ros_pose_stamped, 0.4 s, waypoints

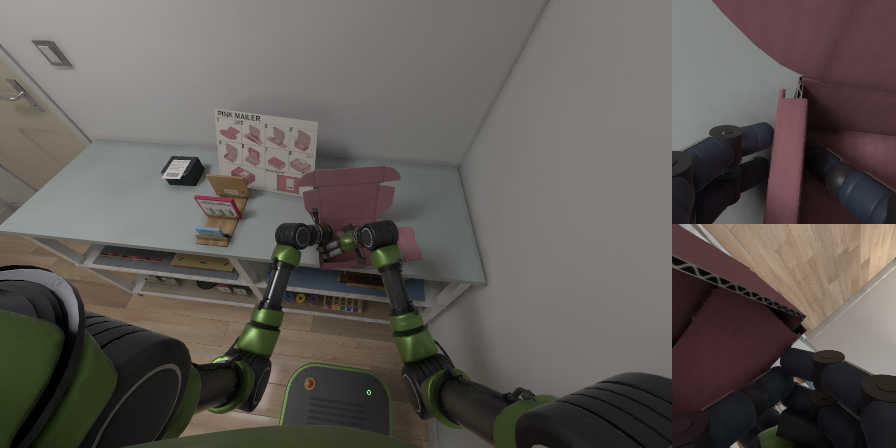R 493 99 884, -12 80 -59, -80 28 53, 0, tips 0 -3 144, 12 7 146, -12 4 147. L 587 126 829, 52 11 -85, 24 -97 2, 16, tips 0 19 145, 12 -14 147, -12 -14 147. Base. Head 7 54. Camera 105 9 1586, 58 7 -81, 12 -99 0
right_pose: {position: {x: 0.4928, y: 0.0995, z: 0.8839}, orientation: {x: -0.425, y: 0.783, z: 0.426, w: 0.158}}
right_gripper: {position: 0.0000}
right_thumb: {thumb_x: 0.0000, thumb_y: -0.0032, thumb_z: 0.1442}
right_index: {index_x: 0.0115, index_y: 0.0067, index_z: 0.1461}
right_middle: {middle_x: -0.0115, middle_y: 0.0042, middle_z: 0.1467}
left_pose: {position: {x: 0.5873, y: 0.1261, z: 0.8293}, orientation: {x: -0.954, y: -0.117, z: -0.275, w: 0.025}}
left_gripper: {position: 0.0165}
left_thumb: {thumb_x: 0.0000, thumb_y: 0.0195, thumb_z: 0.1454}
left_index: {index_x: 0.0115, index_y: -0.0139, index_z: 0.1467}
left_middle: {middle_x: -0.0115, middle_y: -0.0142, middle_z: 0.1469}
base: {forward: 0.0000, left: 0.0000, turn_left: 0.000}
head: {pan: 0.121, tilt: 0.948}

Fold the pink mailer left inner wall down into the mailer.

right_pose: {position: {x: 0.4919, y: 0.0990, z: 0.8727}, orientation: {x: -0.425, y: 0.784, z: 0.425, w: 0.157}}
right_thumb: {thumb_x: 0.0000, thumb_y: 0.0227, thumb_z: 0.1265}
right_index: {index_x: 0.0115, index_y: -0.0154, index_z: 0.1334}
right_middle: {middle_x: -0.0115, middle_y: -0.0188, middle_z: 0.1327}
left_pose: {position: {x: 0.5874, y: 0.1260, z: 0.8291}, orientation: {x: -0.954, y: -0.117, z: -0.275, w: 0.026}}
left_gripper: {position: 0.0144}
left_thumb: {thumb_x: 0.0000, thumb_y: 0.0188, thumb_z: 0.1450}
left_index: {index_x: 0.0115, index_y: -0.0130, index_z: 0.1461}
left_middle: {middle_x: -0.0115, middle_y: -0.0131, middle_z: 0.1465}
base: {forward: 0.0000, left: 0.0001, turn_left: 0.000}
head: {pan: 0.118, tilt: 0.948}
